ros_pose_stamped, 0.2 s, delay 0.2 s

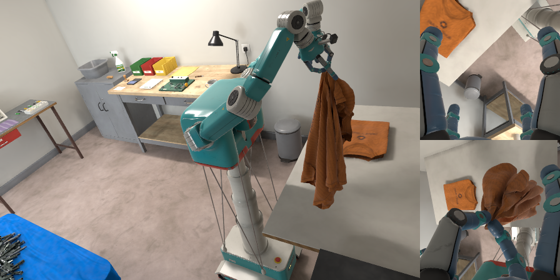R 506 -62 1546, 38 32 -87, -72 -49 -50, 0, tips 0 -8 121, 75 0 122, 0 5 118, -75 0 122. L 360 331 1432, 0 -1 -100, 0 -100 1, 126, tips 0 73 123, 73 0 123, 0 -73 123, -73 0 123. Base. Camera 759 -1075 2000, -54 65 -54, 84 50 -23
right_pose: {position: {x: 0.5064, y: -0.0616, z: 1.5459}, orientation: {x: -0.857, y: 0.447, z: -0.099, w: 0.238}}
right_gripper: {position: 0.0000}
right_thumb: {thumb_x: 0.0000, thumb_y: -0.0075, thumb_z: 0.1205}
right_index: {index_x: 0.0754, index_y: 0.0000, index_z: 0.1217}
right_middle: {middle_x: 0.0000, middle_y: 0.0051, middle_z: 0.1182}
right_ring: {ring_x: -0.0753, ring_y: 0.0000, ring_z: 0.1217}
left_pose: {position: {x: 0.3604, y: 0.3307, z: 1.4322}, orientation: {x: 1.000, y: 0.001, z: -0.002, w: 0.004}}
left_gripper: {position: 0.1261}
left_thumb: {thumb_x: 0.0000, thumb_y: 0.0727, thumb_z: 0.1231}
left_index: {index_x: 0.0728, index_y: 0.0000, index_z: 0.1231}
left_middle: {middle_x: 0.0000, middle_y: -0.0728, middle_z: 0.1231}
left_ring: {ring_x: -0.0728, ring_y: 0.0000, ring_z: 0.1231}
base: {forward: 0.0000, left: 0.0000, turn_left: 0.000}

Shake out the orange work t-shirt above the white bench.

right_pose: {position: {x: 0.5061, y: -0.0617, z: 1.5463}, orientation: {x: -0.857, y: 0.447, z: -0.099, w: 0.238}}
right_thumb: {thumb_x: 0.0000, thumb_y: 0.0149, thumb_z: 0.1017}
right_index: {index_x: 0.0755, index_y: 0.0000, index_z: 0.1216}
right_middle: {middle_x: 0.0000, middle_y: -0.0229, middle_z: 0.0925}
right_ring: {ring_x: -0.0759, ring_y: 0.0000, ring_z: 0.1219}
left_pose: {position: {x: 0.3603, y: 0.3307, z: 1.4322}, orientation: {x: 1.000, y: 0.001, z: -0.001, w: 0.004}}
base: {forward: 0.0001, left: 0.0000, turn_left: 0.000}
